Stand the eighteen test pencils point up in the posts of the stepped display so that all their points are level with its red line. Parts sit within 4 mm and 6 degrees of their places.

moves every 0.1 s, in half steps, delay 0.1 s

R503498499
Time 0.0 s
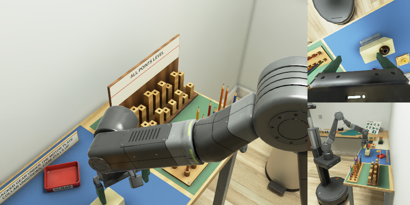C544 R482694374500600500415500448110e549583338

R503486499
R503468499
R502442501
R504420501
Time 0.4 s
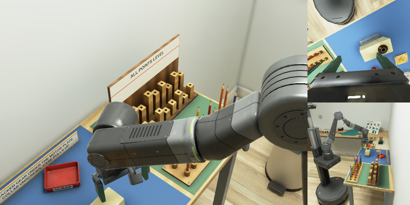C544 R482689374500600500415500448110e551582337

R504408499
R503404499
R503406499
R502410501
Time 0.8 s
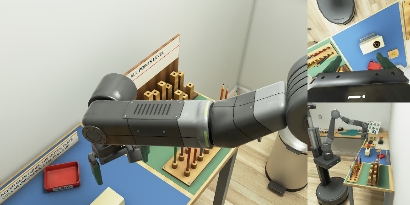C544 R482669374500600500415500448110e558578335

R502426501
R502448501
R503468499
R503482499
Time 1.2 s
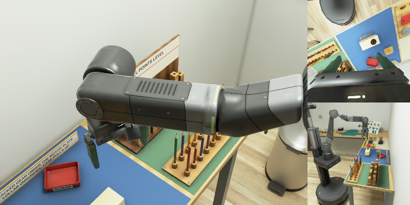C544 R482655374500600500415500448110e563576334

R502490501
hold
hold
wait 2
R504498499
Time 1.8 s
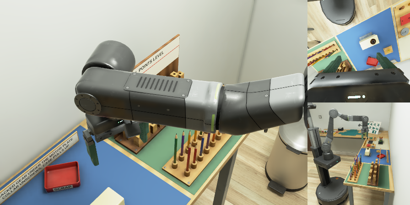C544 R482654374500600500415500448110e563576334

hold
R504498499
R504498499
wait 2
B501500501
B510503506
B525508515
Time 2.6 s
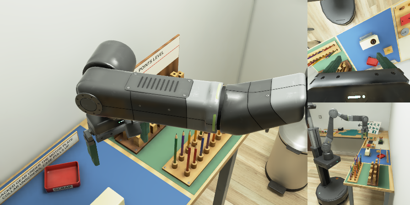C544 R482654374500600500415500448110e563576334

B539513523
B547516528
B547516528
B538513523
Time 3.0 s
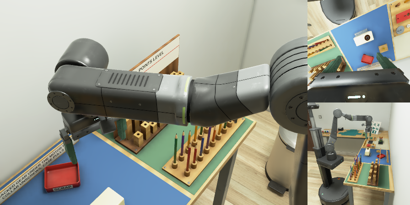C544 R467654376500600500418500443110e550576341

B524508515
hold
hold
hold
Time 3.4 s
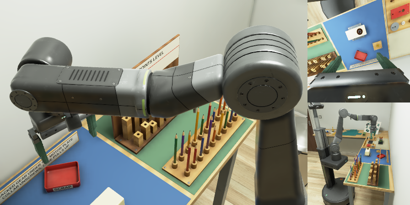C544 R453654377501600500421500439110e540576346

hold
hold
R502500501
hold
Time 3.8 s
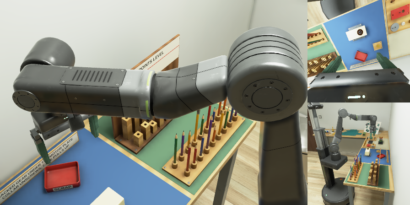C544 R454654377500600500421500439110e540576346

hold
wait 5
R505498503500500500460
R523498513500498500460
R542500527500498500460
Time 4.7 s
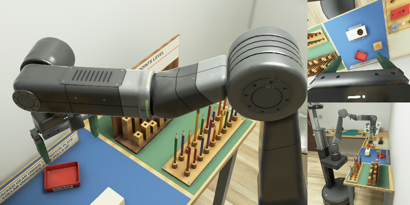C544 R455654377500600500421500439110e540576346

R563498544500496500500
R578500556500494500460
R587500560500494500460
R588502561500494500460
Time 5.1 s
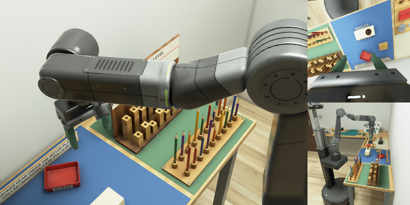C544 R467654386500600500423500436069e548573347

R588502561500494500472
R586504562500492500500
R586506562503492499500
R587506560503492499500
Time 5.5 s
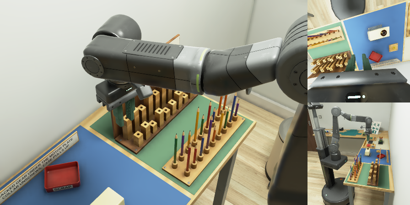C544 R485655399500600499426499432021e558571348

R587508560500492500500
R586510562500492500500
R586514562501492498500
R585518559501492498500
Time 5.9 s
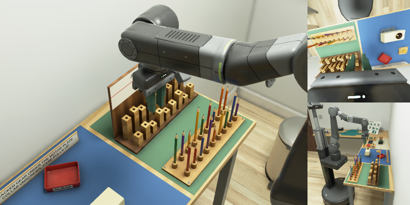C544 R504657412499600499431499428021e565570348

R583522558501492498500
R581528557501494498500
R576540555503494499500
R568548548503494499500
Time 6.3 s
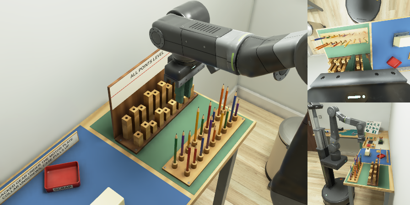C544 R522662425500600499435499424021e567570351

R546546533
R524540519500498500500
R511528505
R504516502
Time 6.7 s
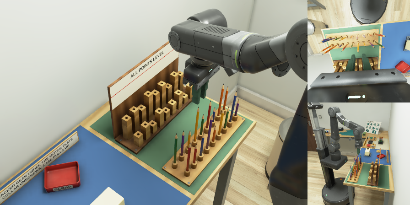C544 R533672433500600500437499422021e565571357

hold
hold
hold
hold
hold
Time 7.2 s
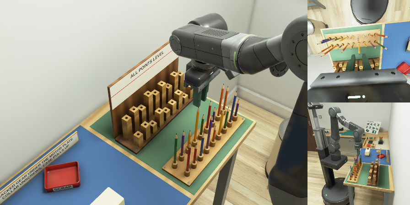C544 R533674433500600500437500422021e565571358

R497500496
hold
hold
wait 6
R501522498
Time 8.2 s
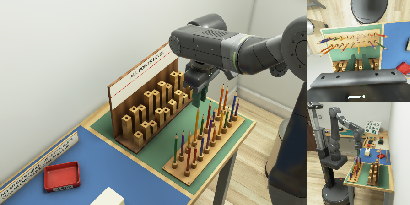C544 R533674433500600500437500422021e564571358

R501546498
R501556498
R501548498
R501534498
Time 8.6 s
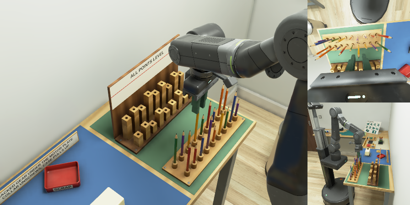C544 R533682433500600500437500422021e562572361

R501518498
hold
R501500498
hold
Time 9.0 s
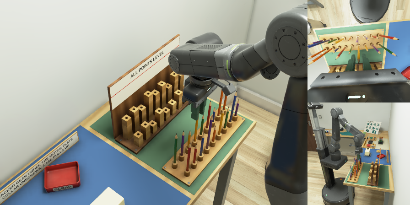C544 R533687433500600500437500422021e560573364

hold
R500500500500500500480
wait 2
R501498498
hold
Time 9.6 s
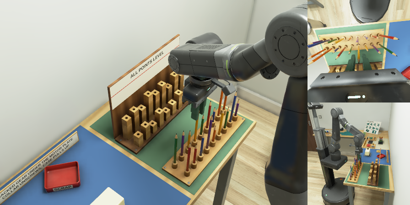C544 R533687433500600500437500422013e560573364

hold
R501488498
R501468498
R501442498
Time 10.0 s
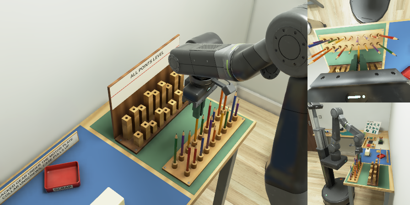C544 R533686433500600500437500422006e561573363

R501418498
R500410509
R497418530
R493434555
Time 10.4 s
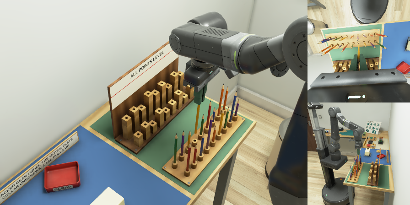C544 R533670434500600500437500422006e565571357

R492452576
R491468591
R490480598
R490492598
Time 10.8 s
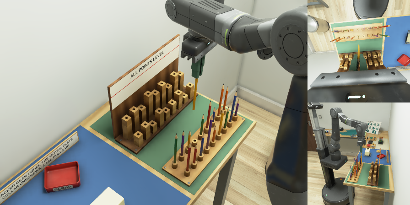C544 R531659449500600499437499422006e561574366

R489502597
R489516595
R490528593
R492544576
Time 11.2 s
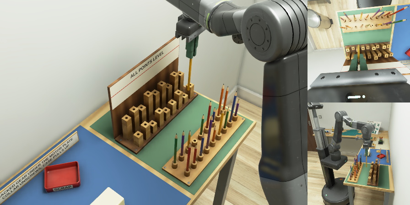C544 R529659471500600499437499422006e554581384

R495560551
R498562526
R500550509
R500534500
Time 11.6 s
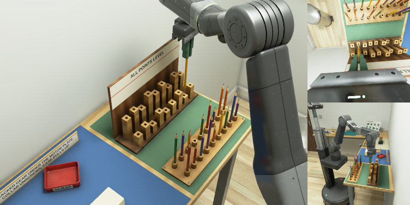C544 R527671484500600499437499422006e550590397

R500518496
R499508497
hold
hold
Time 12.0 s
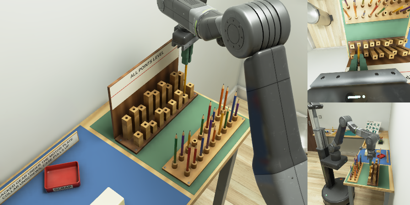C544 R527677484500600500437500422006e550591398

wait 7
R500504496
R500508496
R501512498
R501516498
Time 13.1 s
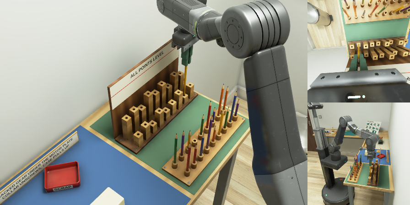C544 R527678484500600500437500422006e550591398

R501522498
R501528498
R501524498
R500516496
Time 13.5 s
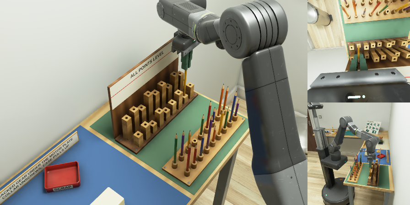C544 R527683484500600500437500422006e549592400

R500506496
hold
hold
R501498498500500500514
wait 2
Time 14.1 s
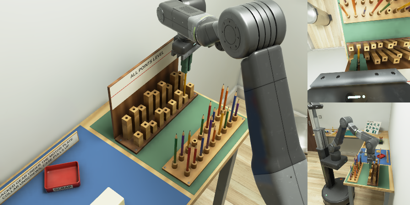C544 R527685484500600500437500422006e549592400

hold
hold
hold
R501488498
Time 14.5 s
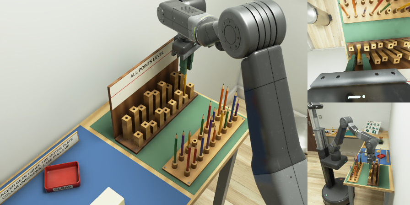C544 R527685484500600500437500422020e549592400

R501466498
R500442496
R501424494
R504422478
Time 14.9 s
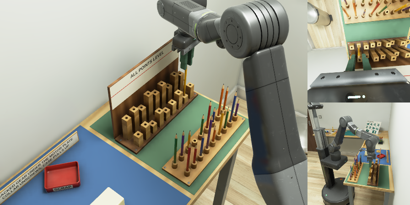C544 R527679484500600500437500422020e550591398

R511430450
R519446425
R524462409
R525478403
